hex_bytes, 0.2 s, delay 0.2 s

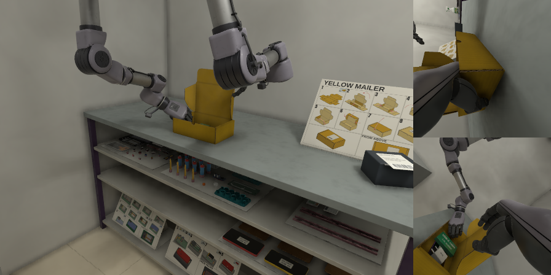R 101 185 1076, -39 77 50, -74 -58 33, 34, tips 15 22 125, 23 71 125, 5 71 125, -13 71 122, -33 72 109. L -89 386 1229, 36 72 59, -84 -2 54, 5, tips 13 -34 124, 21 -54 124, 5 -55 125, -12 -56 122, -30 -55 109. Base. Camera 406, 1 34 94, 100 -3 0

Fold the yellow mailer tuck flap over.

5C08BF78F75B9718BDCCC8008268007FD7DE8008007DE8008037DC8008077DE800800800800800800800FFF800800800800800800800800800800800800800800800800800800
